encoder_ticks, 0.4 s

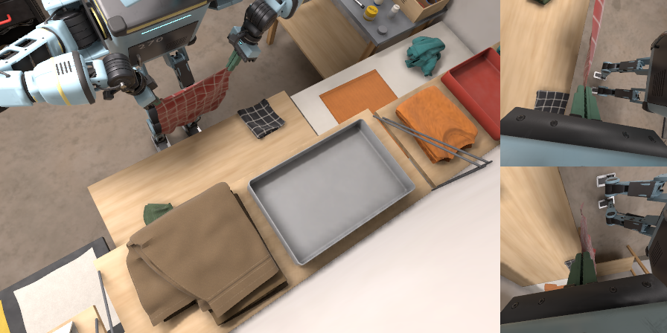R joints 147 55 -104 137 116 -66 168, 330 -141 1051, -1 34 -94, -100 0 1, 2. L joints 151 59 -111 138 -61 58 161, 330 139 1054, -1 -47 -88, -100 0 1, 2. Torso joints 422. Base. Camera 921 -271 1988, -25 27 -93, 53 84 10
3718,2673,860,3607,3363,1297,3960,2,3767,2721,782,3618,1353,2703,3882,2,422,0,0,2048

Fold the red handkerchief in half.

3658,2668,787,3629,3244,1364,3976,1,3691,2714,725,3634,1230,2637,3898,0,422,0,0,2048
